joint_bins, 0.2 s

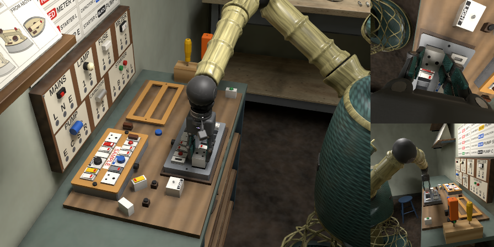R joints 124 21 71 116 -63 -72 -6, 564 82 102, 0 1 -100, 100 2 0, 43. Torso joints 467. Camera 329 1011 965, 23 -75 -62, -96 -29 -1

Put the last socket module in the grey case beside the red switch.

127 128 128 128 126 129 129 68 128
